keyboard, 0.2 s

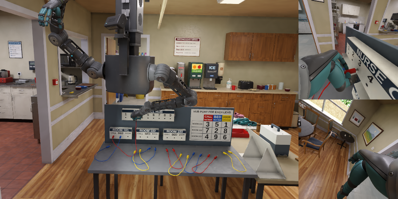R -505 -144 1206, 0 100 0, -26 0 -97, 96, tips 15 -12 123, 21 106 124, 4 106 125, -13 107 122. L -98 552 1875, 3 80 60, 100 1 -7, 2, tips 17 -35 106, 18 -60 108, 6 -45 63, -10 -43 56. Base. Camera 812, 0 19 98, 100 -3 0

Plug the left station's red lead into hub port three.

L> r1 w6 x2
